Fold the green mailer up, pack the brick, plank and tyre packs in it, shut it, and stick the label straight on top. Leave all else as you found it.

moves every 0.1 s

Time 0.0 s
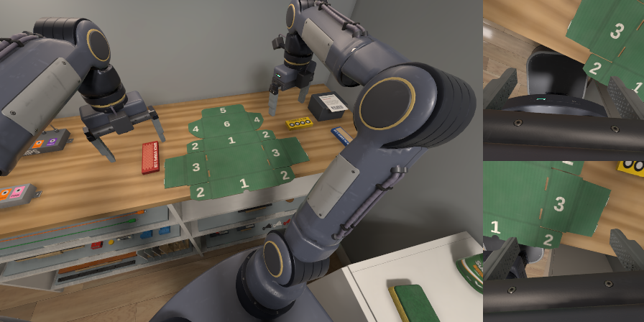C551 R533590378500600500584500555110e549536302 L434588334500600500583500555110e428538256 E466551

R500499499 L500499499
R500497499 L500497499
R500491498e500492500 L500492498e500492500
R499484498e500483500 L500484498e500483500
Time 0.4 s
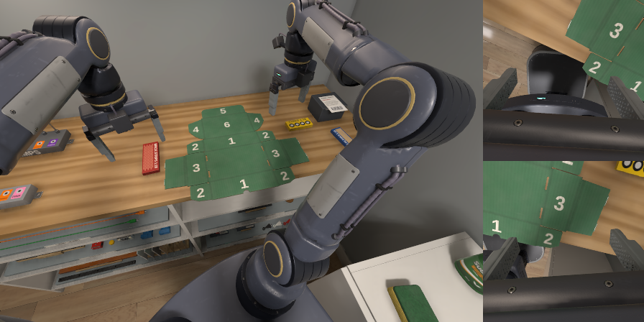C551 R533589378500600500584500555110e549537302 L434587333500600500583500555110e428539256 E466551

R499477498e500478500 L499477498e500478500
R500473499e500479501 L499474499e500479501
R500474499e499479501 L500474499e500479501
R500476499e499479501 L500476499e500479501
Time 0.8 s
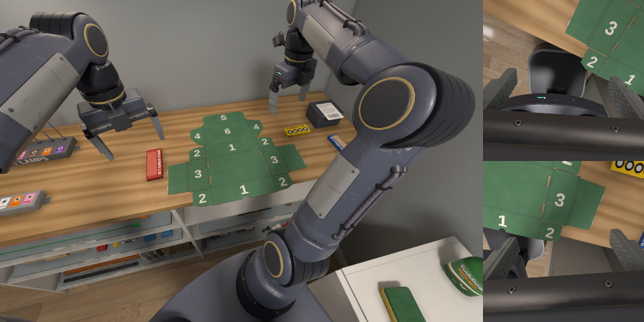C551 R533588378500600500584500555110e549537302 L434586334500600500583500555110e428539256 E466551

R499478498e500479500 L500479498e500479500
R500479498e500480500 L499480498e500479500
R500479499e500479500 L499479499e500479500
R500478499e500479501 L500478499e500479501
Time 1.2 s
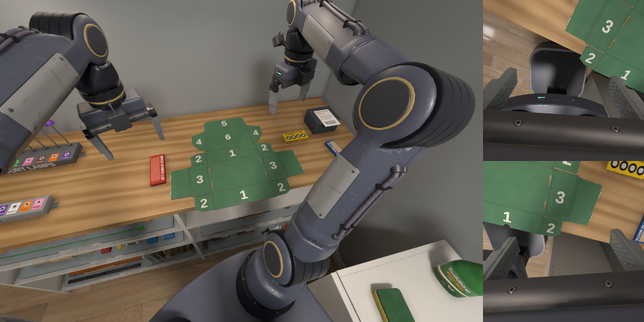C551 R533588378500600500584500555110e549537302 L434586334500600500583500555110e428539256 E466551

R500479499e500479500 L500480499e500480500
R500483498e500479500 L500484498e499479500
R499490498e500485500 L500491498e499485499
L499497498
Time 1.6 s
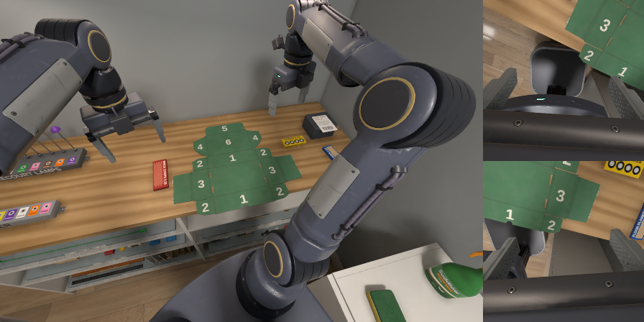C550 R533590378500600500584500555110e549536302 L434588333500600500583500555110e428538256 E466551

hold
R500499499
hold
hold
B500500496
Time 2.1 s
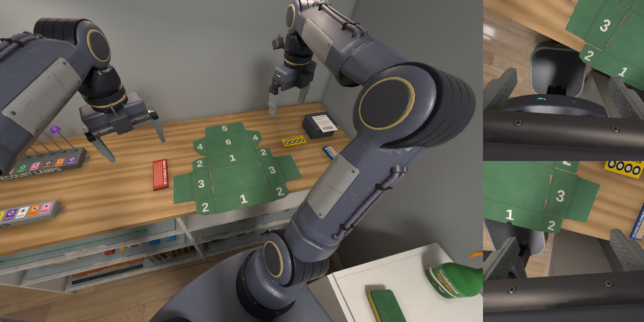C551 R533590378500600500584500555110e549536302 L434588333500600500583500555110e428538256 E466551

B499500486
B499501472
B499501459
B498501447
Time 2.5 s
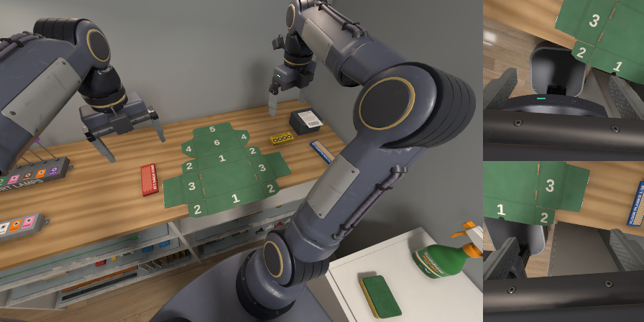C551 R533590378500600500584500555110e548536303 L434588333500600500583500555110e427538254 E466551

B497501439
B497502433
B497502427
B498502427
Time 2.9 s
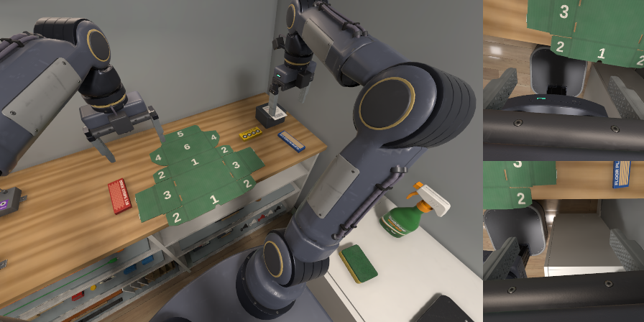C551 R533590378500600500584500555110e547536304 L434588333500600500583500555110e427538254 E466551

B498502426
B497501432
B497501438
B498501448
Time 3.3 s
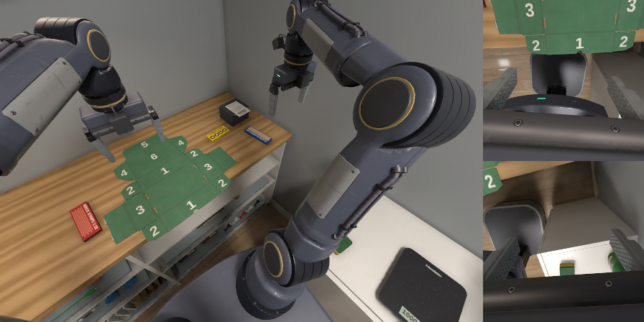C551 R533590378500600500584500555110e547536303 L434588333500600500583500555110e427538255 E466551

B499501459
B499501471
B499500486
hold
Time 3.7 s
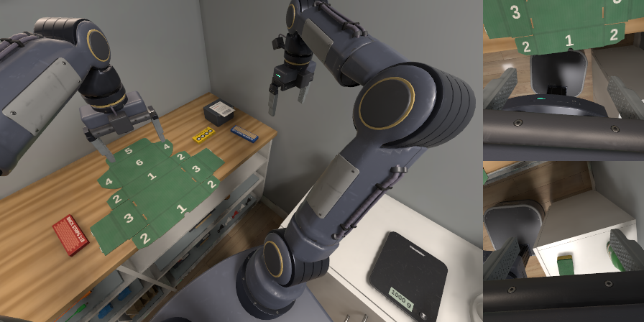C551 R533590378500600500584500555110e549536302 L434588333500600500583500555110e427538256 E466551

hold
hold
hold
hold
E510500
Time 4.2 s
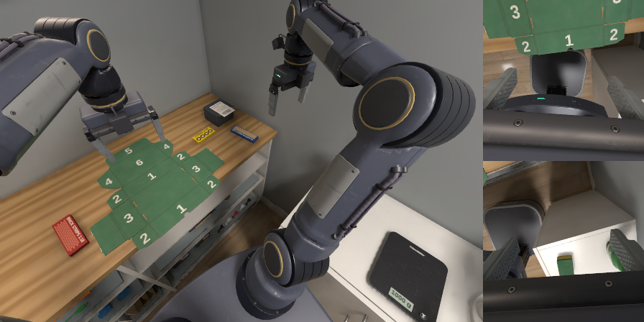C551 R533590378500600500584500555110e549536302 L434588334500600500583500555110e428538256 E466551

E536499
E569499
E596498
E606498
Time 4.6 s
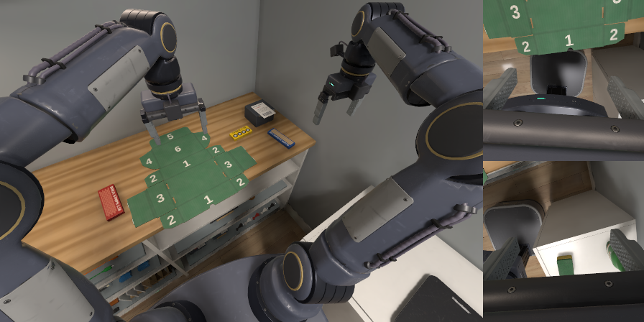C550 R574590362500600500596500528110e566536284 L466588347500600500596500529110e437538275 E483550

E597498
E567499
hold
hold
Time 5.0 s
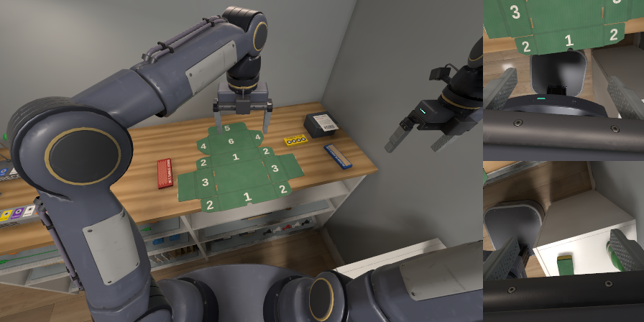C550 R607590335500600500600500500110e578536262 L499588352500600500600500500110e451538290 E500550

hold
hold
hold
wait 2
Le496502504
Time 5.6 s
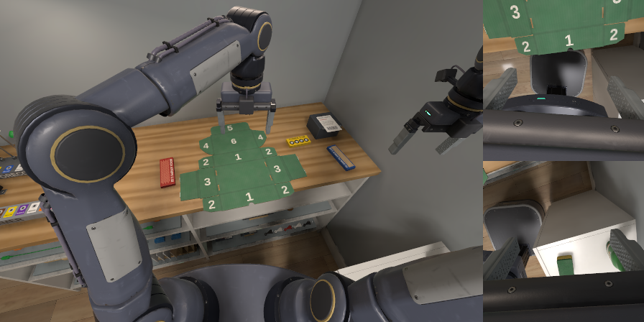C550 R608590334500600500600500499110e578536261 L500588352500600500600500499110e452538291 E500550

Le491504509
Le488505512
Le488506513
Le488507513
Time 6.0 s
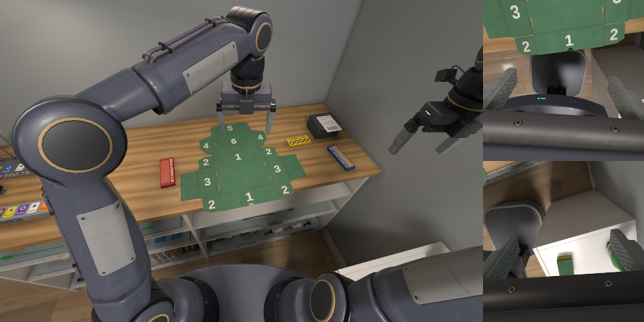C550 R608590334500600500600500499110e578536261 L500588352500600500600500499110e447540295 E500550

Le489508514
Le489508514
Le490509514
Le490510515
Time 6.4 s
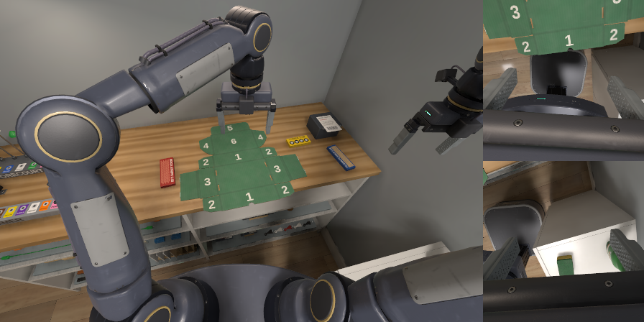C550 R608590334500600500600500499110e578536261 L500588352500600500600500500110e442543301 E500550

Le491511516
Le492512516
Le493513516
Le493514517
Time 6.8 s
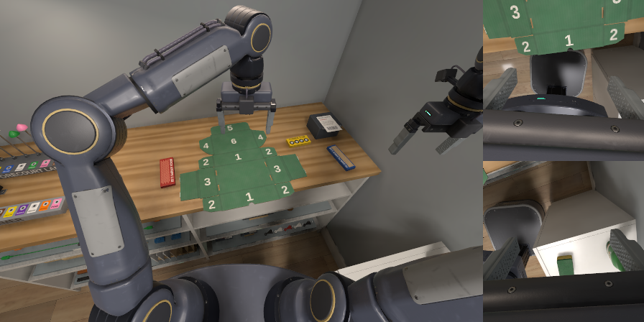C550 R608590334500600500600500499110e578536261 L500588352500600500600500500110e439549307 E500550

Le494515518
Le496515516
hold
hold
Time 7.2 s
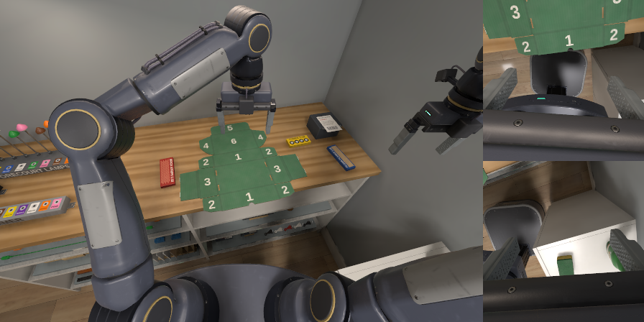C550 R608590334500600500600500499110e578536261 L500588352500600500600500500110e437554313 E500550

hold
hold
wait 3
Re505502499
hold
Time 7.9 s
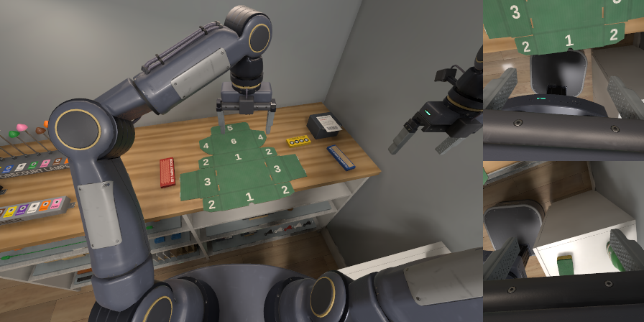C550 R608590334500600500600500499110e579537261 L500588352500600500600500499110e437554313 E500550

hold
Re505502499
hold
Re506503499
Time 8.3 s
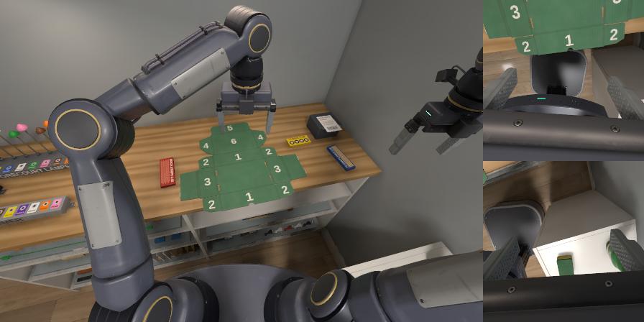C550 R608590334500600500600500499110e581537260 L500588352500600500600500500110e437554313 E500550

hold
Re507503499
hold
Re508503499
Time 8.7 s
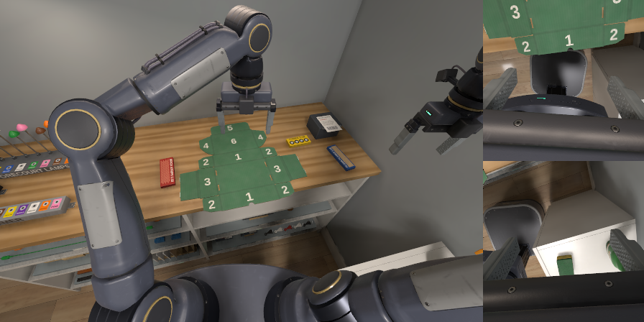C550 R608590334500600500600500499110e583538260 L500588352500600500600500499110e437554313 E500550

Re510504498
Re511505498
hold
hold
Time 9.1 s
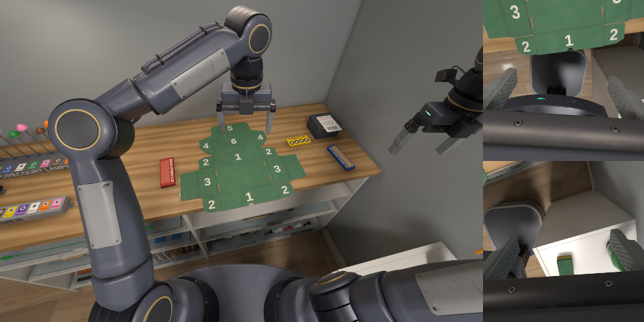C550 R608590334500600500600500499110e586540259 L500588352500600500600500499110e436554313 E500550

hold
R485514515500498500460e515510509 L487514506500500500460e490499496
R471529531500495500460e527518521 L475530514500499500460e480501496
R465535538500494500460 L470536519500499500460
